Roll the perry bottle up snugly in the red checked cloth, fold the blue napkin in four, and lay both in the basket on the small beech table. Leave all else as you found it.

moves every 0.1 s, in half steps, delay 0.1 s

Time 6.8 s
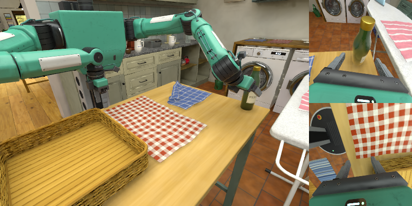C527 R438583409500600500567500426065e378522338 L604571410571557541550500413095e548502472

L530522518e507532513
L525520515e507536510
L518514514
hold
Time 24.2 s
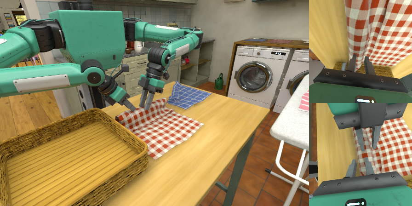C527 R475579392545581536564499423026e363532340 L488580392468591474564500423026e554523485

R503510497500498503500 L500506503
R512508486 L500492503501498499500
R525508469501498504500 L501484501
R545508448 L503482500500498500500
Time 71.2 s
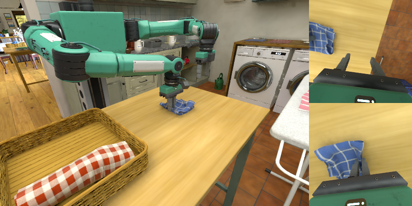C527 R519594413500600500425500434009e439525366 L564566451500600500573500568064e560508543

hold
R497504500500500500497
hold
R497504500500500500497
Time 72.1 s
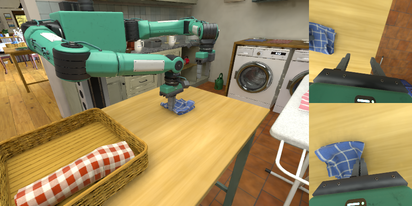C527 R519593413500600500425500433002e439525367 L565566451500600500573500568064e560508543

R501456504
R501460504
R501470504
R499482501
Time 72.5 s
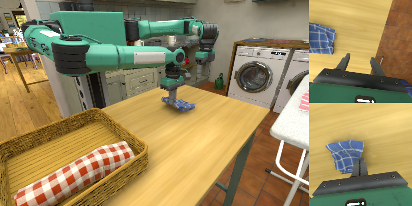C527 R520585414500600500425500433002e440521367 L564566451500600500573500568064e560508543

hold
R497498500
hold
R497496500
R494478497
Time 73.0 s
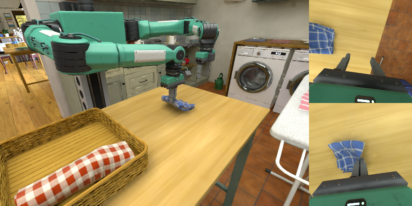C527 R520584414500600500425500433002e440520367 L565566451500600500573500568064e560508543

R490456493
R488438490
R482430489
R472426485
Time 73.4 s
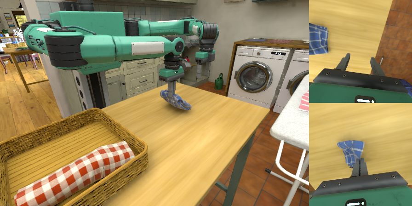C527 R518572412500600500425500433002e438513364 L564566451500600500573500568064e560508543

R459426476
R436434463
R416444452501500501500
R403452448
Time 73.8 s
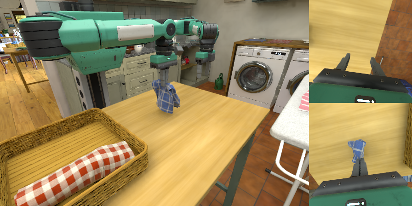C527 R507559406500600500426500433002e430507358 L565566451500600500573500568064e560508543

R398456447
R396458446
R395458444501498501500
R396458443
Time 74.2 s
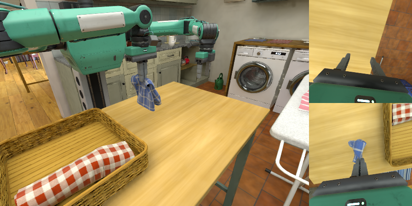C527 R486550394500600500426500433002e410503346 L564566451500600500573500568064e559508543

R398460445e391484470
R399470443e389488477
R402484443e389502482
R410510444e396514490
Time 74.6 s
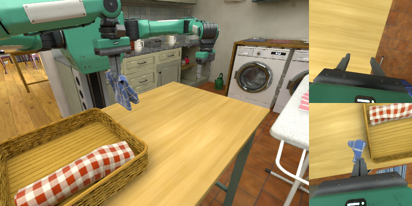C527 R464542381500600500426500433002e385500339 L564566451500600500573500568064e560507543

R422532444
R436548448
R445554452500498500500
R454560461503498497500
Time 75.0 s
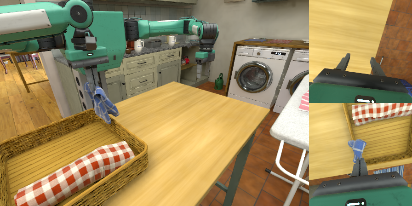C527 R447552368500600500427500432002e359506338 L564566450500600500573500568064e560508543

R460564469506500495500
R471566478509500489500
R479564484514500482500
R478558482519500477500
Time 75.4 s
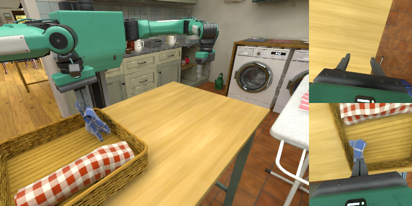C527 R441565363506600506427508432002e349512340 L564566450500600500573500568064e560508543

R473550476524500476500
R466544472524500476500
R463540469522502474500
R460536466522502474500
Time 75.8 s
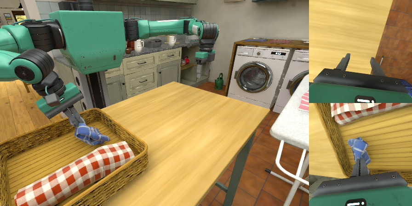C527 R435576357523595523431533436002e331518345 L564566450500600500573500568064e560508543

R460534466521500475500
R463532469519500480500
R466530472515500484500
R471528475512500486500
